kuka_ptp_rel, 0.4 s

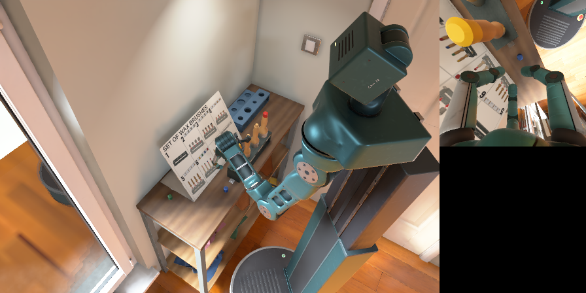R joints 56 10 114 -30 -93 -142, 243 -346 164, -1 -2 -100, 25 97 -2, 34, tips 0 -25 152, 22 13 152, -22 13 152. Torso joints 802. Base. Camera 406 433 1233, -11 -63 -77, -99 16 1

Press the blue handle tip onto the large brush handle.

PTP_REL {A1 -0.81, A2 -6.78, A3 -10.16, A4 3.37, A5 17.55, A6 1.17}
